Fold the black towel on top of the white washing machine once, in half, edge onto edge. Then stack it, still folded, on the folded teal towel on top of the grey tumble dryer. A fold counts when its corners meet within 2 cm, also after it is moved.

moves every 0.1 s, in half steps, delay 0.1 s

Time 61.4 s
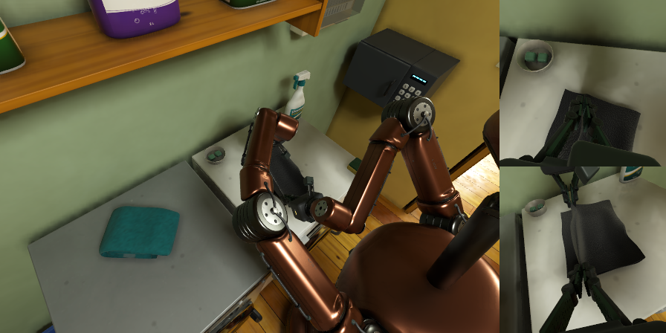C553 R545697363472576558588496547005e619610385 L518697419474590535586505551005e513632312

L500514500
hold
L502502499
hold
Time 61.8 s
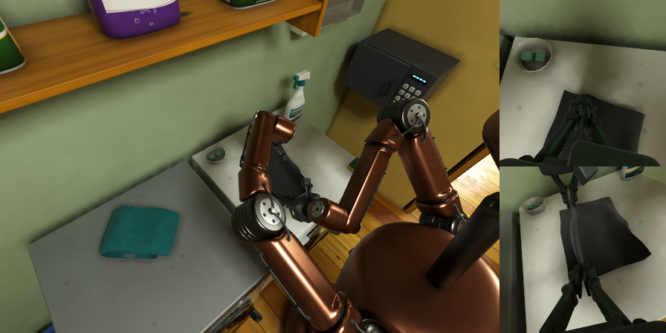C553 R544701364472576559588496547005e617612385 L517700419474590535586505551005e512633312

hold
R504502499498500504500 L500502500
R507504500494498506500 L499504498
R509510503 L497510499
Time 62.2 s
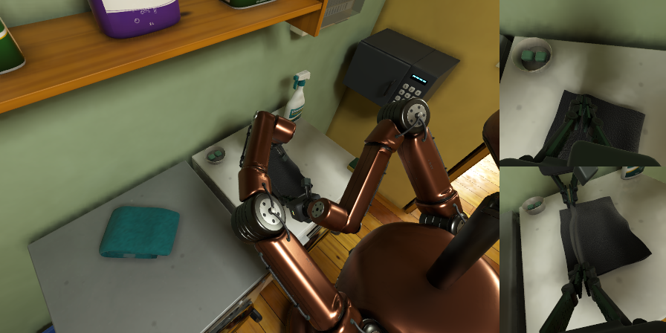C553 R544701364472576558588497547005e617612385 L517700419474590535586505551005e512634312

R509512503 L496514498
R501510502498500504500 L492512495
R495506496499500503511 L490506492499498498511
R488502493 L486502490501498497500
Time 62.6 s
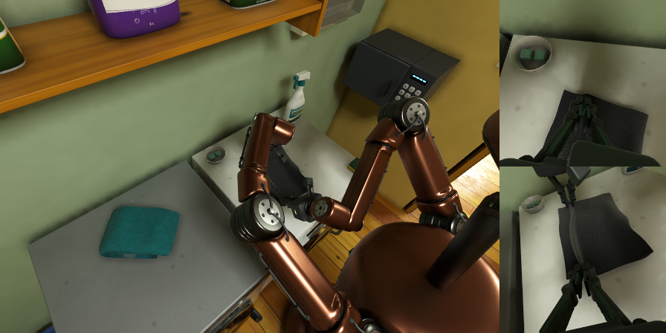C553 R545703364469577556588500548007e619613388 L516702419474590535586505551005e512634312

R487502492499500503518 L486500490501498497519
R485500491 L485500491
R486500493498500501516 L485500491502500499518
R484500494498500501500 L486502493
